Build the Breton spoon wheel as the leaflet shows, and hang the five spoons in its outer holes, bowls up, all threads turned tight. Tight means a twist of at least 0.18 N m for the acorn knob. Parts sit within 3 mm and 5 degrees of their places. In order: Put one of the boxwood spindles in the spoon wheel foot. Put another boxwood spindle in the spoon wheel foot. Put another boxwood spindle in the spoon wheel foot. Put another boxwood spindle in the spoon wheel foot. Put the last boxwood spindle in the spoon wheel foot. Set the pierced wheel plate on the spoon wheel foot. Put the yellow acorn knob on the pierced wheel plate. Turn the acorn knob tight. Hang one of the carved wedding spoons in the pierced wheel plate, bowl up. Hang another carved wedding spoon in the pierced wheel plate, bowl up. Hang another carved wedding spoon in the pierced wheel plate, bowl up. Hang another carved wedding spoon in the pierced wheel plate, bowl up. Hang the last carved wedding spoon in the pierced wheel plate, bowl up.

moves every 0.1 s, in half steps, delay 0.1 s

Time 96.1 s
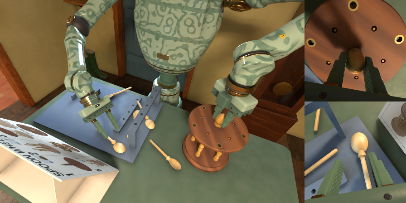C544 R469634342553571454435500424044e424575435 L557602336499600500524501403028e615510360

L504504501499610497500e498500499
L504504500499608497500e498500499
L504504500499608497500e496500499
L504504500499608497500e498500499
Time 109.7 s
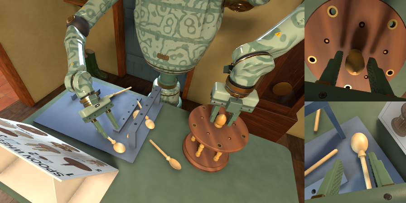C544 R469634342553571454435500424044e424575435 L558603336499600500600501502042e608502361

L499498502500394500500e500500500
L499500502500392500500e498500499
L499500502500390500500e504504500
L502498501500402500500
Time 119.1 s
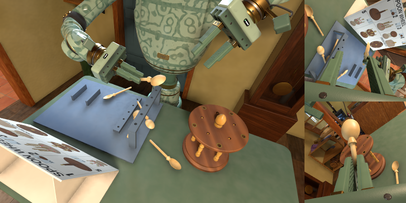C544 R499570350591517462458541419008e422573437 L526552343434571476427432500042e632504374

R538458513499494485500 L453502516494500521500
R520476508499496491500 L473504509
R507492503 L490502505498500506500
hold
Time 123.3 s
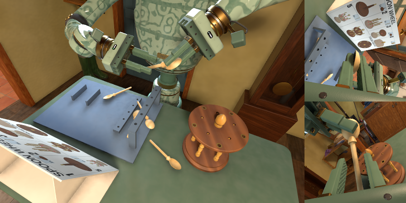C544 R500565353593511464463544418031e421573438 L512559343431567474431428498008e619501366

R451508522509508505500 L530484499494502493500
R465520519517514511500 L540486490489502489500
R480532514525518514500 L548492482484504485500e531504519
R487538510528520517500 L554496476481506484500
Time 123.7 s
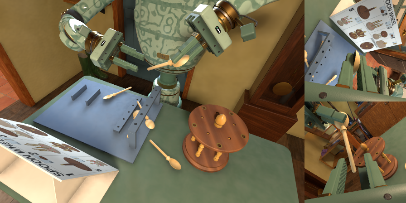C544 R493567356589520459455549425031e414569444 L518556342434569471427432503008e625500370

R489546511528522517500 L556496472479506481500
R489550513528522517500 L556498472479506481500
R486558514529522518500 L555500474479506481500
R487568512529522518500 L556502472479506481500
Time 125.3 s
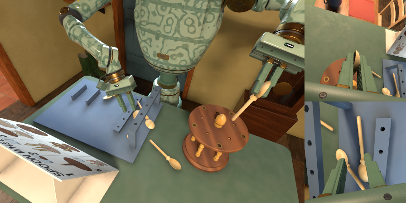C544 R484630364532589469409539517031e419568435 L568566323458566438414493550008e653536393

R499516502510506506500 L538540502488506491500e512562541
L521536502493502495500e507534526
L508526501497500497500
L502512501
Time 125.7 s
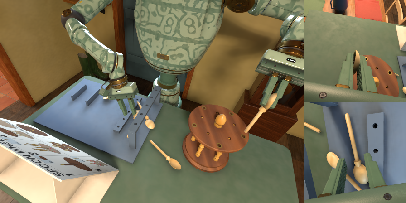C544 R484632364529592472409535522031e421568433 L574573322459565435415499553008e655545399

hold
hold
hold
R499500502500500500486 L499502502500502500500
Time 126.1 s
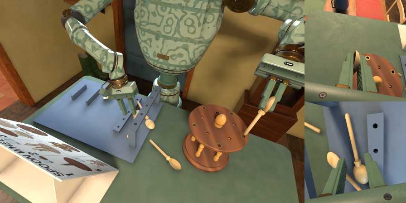C544 R484632364529592472409535522031e421568433 L574573322460565435415500552008e655546399

R502500501 L500506500
R503504499 L502512501
R505512498 L502518501499500502500
R508524495 L501534503
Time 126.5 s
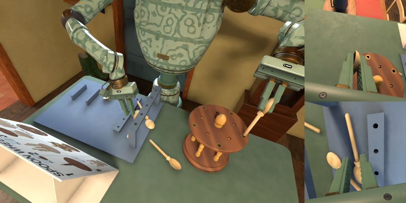C544 R484633364529592472409535522017e422569433 L574576322459564435415500553008e655547400

R512532492 L501550503
R514536491 L501570503
R514534491498500499500 L501582503
R511526494 L499582502500502500500
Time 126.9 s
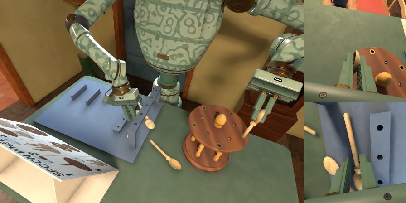C544 R487640362529591472409536521017e426573432 L574590322459564435415499553008e655549401

R506516496 L499570502
L501544503
L499522502
hold
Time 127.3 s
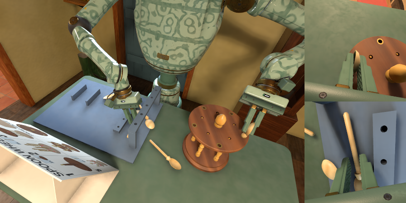C544 R488642361529591471409536521017e427574431 L574600322458564435416500554008e654552400

hold
hold
R500504500501500498483
hold
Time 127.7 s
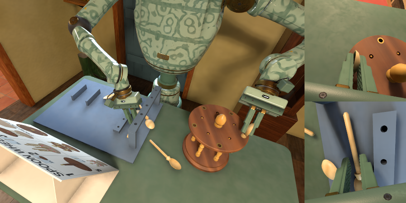C544 R488642361530591472409536522008e427574431 L574600322458564435416499554008e654552400

hold
hold
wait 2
L502500501500500500540
L502500501500500500540
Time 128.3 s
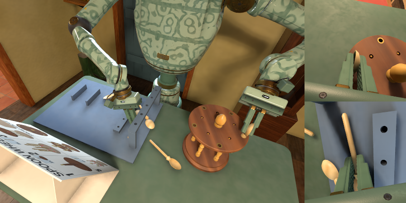C544 R488642361530591472409536522008e427574431 L574600323458564435416499554022e654552400

L500500500500500500535
hold
hold
hold
R497494501 L504494506
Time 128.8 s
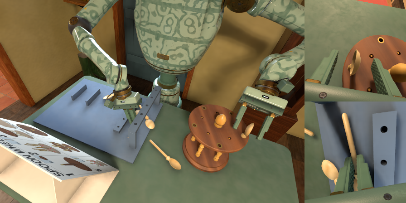C544 R488642361530591472409537522008e427574431 L574600322458564435416499554057e654552400

R493482502 L511484517
R484462498501504498500 L511468517497502501500
R475448492504510491500 L506454507490506503500
R468438483506516485500 L492446482483512504500
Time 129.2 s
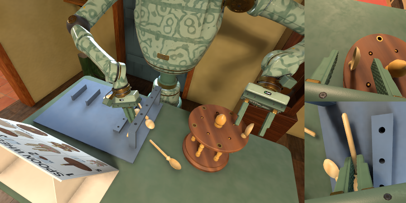C544 R486637361530591471410537523008e424571432 L576596325457563435416500555057e656552405

R465436474509520482500 L476444452476518508500
R468436466511522478500 L458450447473520509500
R476436458511524477500 L444462463476520508500
R488438453509522476500 L431478490479518505500e481508460
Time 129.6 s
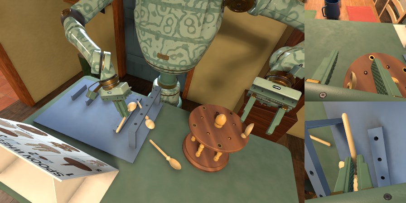C544 R479624355539588472421548539008e421567432 L569585317446549432424506564057e655547398

R501440449509522478500 L420492518481516504500
R509442443509522478500 L407500535482514502500
R516442437509522478500 L399504544484514498500
R520442433509522476500 L393502548484516498500
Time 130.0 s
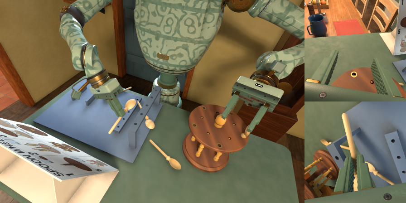C544 R479611344549582471437556554008e425564425 L553584320438540432431514571057e648562394

R522438431510522474500 L390496551482520497500e437590484
R527442442512522475500 L394488551483520495500e434576481
R532444450511522477500 L396482552481522493500e429560472
R538448463509522476500 L396478552482522491500e427548467
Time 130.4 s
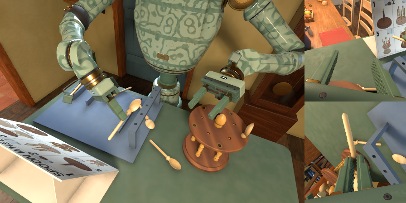C544 R484599330559575470458561568008e434559417 L531583330431533436441525577057e634578389

R543454478509520476500 L401476550482522491500e425538466
R543462493509516478500 L414476544484520492500e433528469
R536472501507510483500 L440484532490514494500
R523482502504506491500 L464490520493510497500
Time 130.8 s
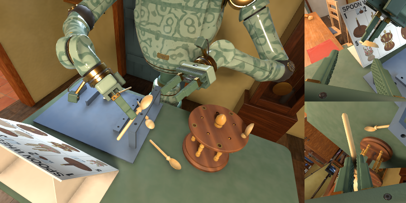C544 R493590327567567466477561576008e437560415 L511578340425531442454539580057e619585383

R510494502 L486494508
R504498501501502498500
hold
R499500502500500500500
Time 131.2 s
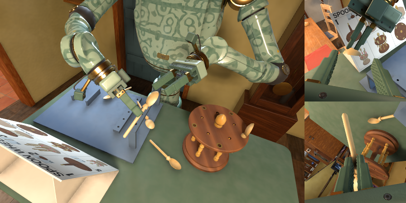C544 R495588327568565466481561577008e438560415 L509577341423530444457541580057e618585382

L498500499
R500498500 L495502496502498501500
R500498500 L490504492502496501500
L481508482504494500500
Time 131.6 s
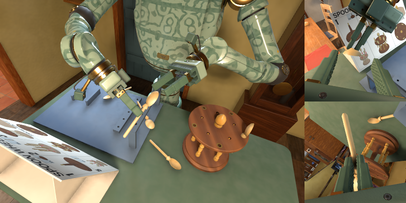C544 R495588327568565466481560577008e438560415 L507578340424530443456540580057e617586382

L475512475504494500500
L472512474506494502500
L476512478504494501500
L484508485504494501500
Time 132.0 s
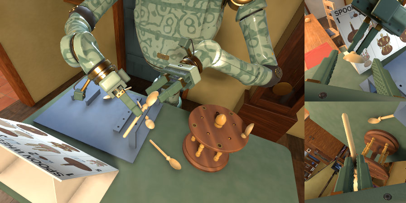C544 R495588327568565466481560577008e438560415 L503580335426532441452537580057e609588381

L492502493
L497500497
hold
hold
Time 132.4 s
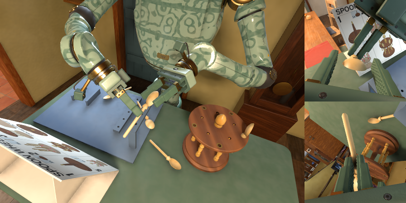C544 R495588327568565466481561577008e438560415 L501581333427532440450535579057e607589380

L500498500500500500460
L500498500500500500460
L500498500500500500460
L501500503500500500490
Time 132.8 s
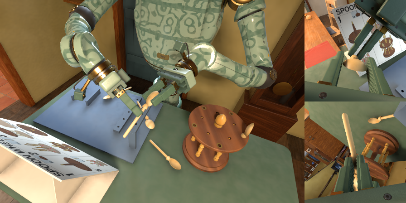C544 R495588327568565466481561577008e438560415 L501581333427532440450535579036e607589380

L501500503500500500490
L499500502500500500490
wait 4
R500498500500500500523
hold
hold
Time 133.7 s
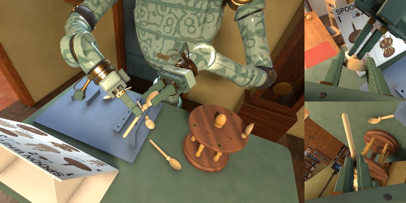C544 R495588326568565466481561577029e438560415 L501581333427532440450535579036e607589380

L502498501
R499496504
R491490507
R478480513 L506496502
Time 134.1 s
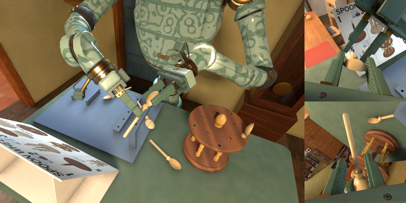C544 R494587327568565466481560577031e437560415 L501581333427532440450535579036e607589380

R466472521499498502500 L516488508503500499500
R466474527495492507500 L527478513508500497500e517488494
R479494531491484512500 L535468509514500492500
R494514532489476517500 L542462503521498491500
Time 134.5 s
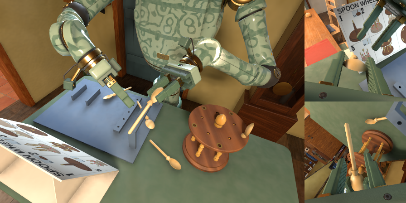C544 R488584333566568468471563572031e430558419 L507576335428539442452532582036e611586379

R500528532488474521500 L546456498525498490500
R502532533487472523500 L548454497526498489500
R501534535484472524500 L551456501527500487500
R504530534484472524500 L554462504527498487500
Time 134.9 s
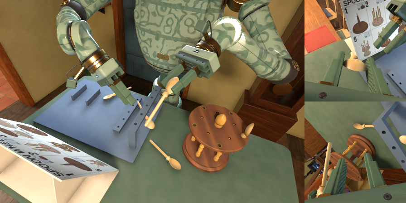C544 R488590339561575473450563560031e427558421 L516568335432552449453521585036e617574371

R504532534487472523500 L559470508527496487500
R503534537487472523500 L564480512525494484500
R500538543485472522500 L567488515526494482500
R499544553485472522500 L570492519526494482500
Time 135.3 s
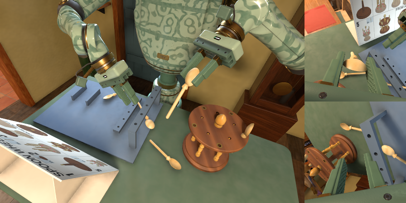C544 R489598346553581475429558541031e424558423 L529564338440568458452511587036e626560369

R498548561485472522500 L573494522526494482500
R497552568485472522500 L573498522524494482500
R497554574485472522500 L576500521524492482500
R498554572485472522500 L576502519522492483500
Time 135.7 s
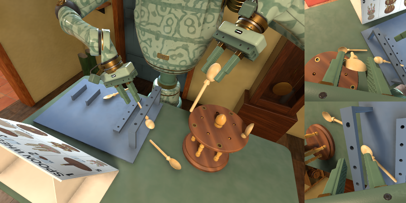C544 R488610362542587475413547516031e419560430 L546564343452583470448501585036e636549372

R499552568487472523500 L580506520520490482500
R502546561485472522500 L581512519518488481500
R505540553485472522500 L582516515515488482500
R506536545486472520500 L581520512513488484500
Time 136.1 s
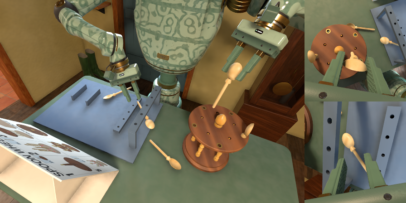C544 R488619373534590473406534496031e415562435 L560566346464590476442499582036e646539381

R509532538485470522500 L573524511510488485500
R510530534485470522500 L557526509507490488500
R511528532485472522500 L535530505503494493500
R510526530485474522500 L518528503501496496500
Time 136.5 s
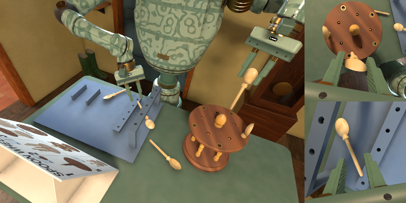C544 R490626380525592470405517472031e416562435 L572572348473594478437500577036e652532389

R510524530484474519500
R510522525486476518500
R507516520490484513500 L499500502
R504508512495490507500
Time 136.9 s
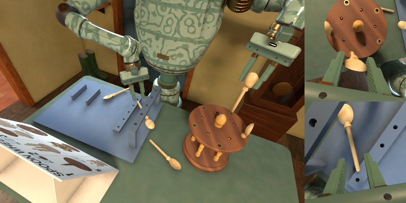C544 R492630386519591464410501456031e418563434 L573574348474594478436500577036e652531390

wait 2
R500500500500500500500
hold
R500502500
R501506498 L499502502
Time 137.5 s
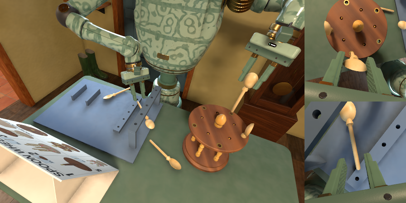C544 R492631386519591464411500454031e418564434 L573574348474594478436500577036e652531390

R504514495 L499506502501500498500
R505526491 L502510501
R509536488499502502500e519516490 L502516501501502498500
R510538487 L502522501
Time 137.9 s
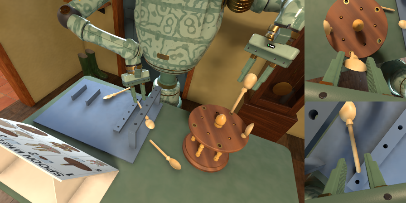C544 R493635385518591464411500455031e420566433 L573576348475594479436500577036e652531390

R508532486 L501532503
R505522491 L501548503
R502512494 L501564503
R501506498 L502576501
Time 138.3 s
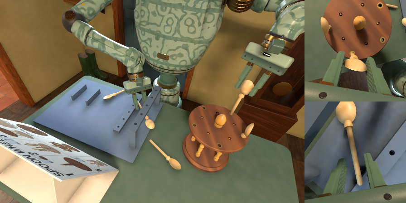C544 R495641382518591463411499455031e423569432 L573586348475595480437500577036e652532390

L502576501
L499562502
L499544502
L501526503
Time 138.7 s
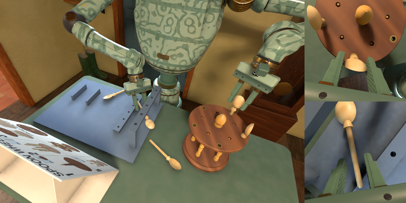C544 R495642382518591463411499455031e423569432 L573599348474594479437500577036e652535389

L502512501
hold
hold
R500500500500500500469 L500500500501500498522
